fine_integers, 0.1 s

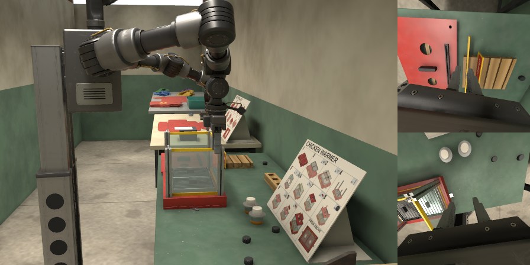R 444 -251 263, 0 0 -100, -11 -99 0, 41. L 608 508 160, -2 -1 -100, 96 -29 -1, 16. Base. Camera 130 -1442 566, 20 96 -20, 98 -21 0
44424,-25065,26289,-31349,1733,10,4149,60801,50770,15985,-25218,-18641,271,1640,0,0,0

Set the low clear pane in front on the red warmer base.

44432,-25054,26279,-31339,1737,33,4149,62045,52168,12424,-23799,-20310,194,1639,1,1,-1
